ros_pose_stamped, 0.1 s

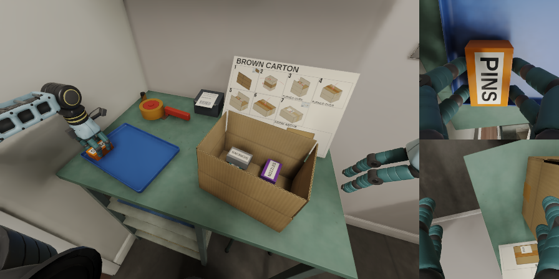R 354 -229 239, 0 0 -100, 23 97 0, 112, tips 18 -66 131, 19 66 131, -19 66 131, -19 -66 131. L 405 554 32, 0 0 -100, -16 -99 0, 40, tips 18 28 131, 19 -28 131, -19 -28 131, -19 28 131. Base. Head 18 46. Camera 130 26 512, 66 22 -72, 31 -95 0
right_pose: {position: {x: 0.3535, y: -0.2287, z: 0.2391}, orientation: {x: -0.114, y: -0.993, z: 0.002, w: 0.000}}
right_gripper: {position: 0.1117}
right_thumb: {thumb_x: 0.0181, thumb_y: -0.0663, thumb_z: 0.1314}
right_index: {index_x: 0.0186, index_y: 0.0659, index_z: 0.1314}
right_middle: {middle_x: -0.0186, middle_y: 0.0660, middle_z: 0.1313}
right_ring: {ring_x: -0.0186, ring_y: -0.0660, ring_z: 0.1314}
left_pose: {position: {x: 0.4050, y: 0.5535, z: 0.0325}, orientation: {x: -0.997, y: 0.082, z: -0.001, w: 0.001}}
left_gripper: {position: 0.0404}
left_thumb: {thumb_x: 0.0185, thumb_y: 0.0281, thumb_z: 0.1307}
left_index: {index_x: 0.0186, index_y: -0.0285, index_z: 0.1309}
left_middle: {middle_x: -0.0186, middle_y: -0.0282, middle_z: 0.1312}
left_ring: {ring_x: -0.0186, ring_y: 0.0284, ring_z: 0.1310}
base: {forward: 0.0000, left: 0.0000, turn_left: 0.000}
head: {pan: 0.317, tilt: 0.795}

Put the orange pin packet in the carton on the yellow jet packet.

right_pose: {position: {x: 0.3534, y: -0.2287, z: 0.2392}, orientation: {x: -0.114, y: -0.993, z: 0.002, w: 0.000}}
right_thumb: {thumb_x: 0.0182, thumb_y: -0.0663, thumb_z: 0.1314}
right_index: {index_x: 0.0186, index_y: 0.0658, index_z: 0.1315}
right_middle: {middle_x: -0.0186, middle_y: 0.0659, middle_z: 0.1313}
right_ring: {ring_x: -0.0186, ring_y: -0.0660, ring_z: 0.1315}
left_pose: {position: {x: 0.4044, y: 0.5528, z: 0.0504}, orientation: {x: -0.997, y: 0.082, z: -0.001, w: 0.001}}
left_gripper: {position: 0.0254}
left_thumb: {thumb_x: 0.0185, thumb_y: 0.0175, thumb_z: 0.1281}
left_index: {index_x: 0.0186, index_y: -0.0116, index_z: 0.1263}
left_middle: {middle_x: -0.0186, middle_y: -0.0114, middle_z: 0.1265}
left_ring: {ring_x: -0.0186, ring_y: 0.0118, ring_z: 0.1263}
base: {forward: 0.0001, left: 0.0002, turn_left: 0.000}
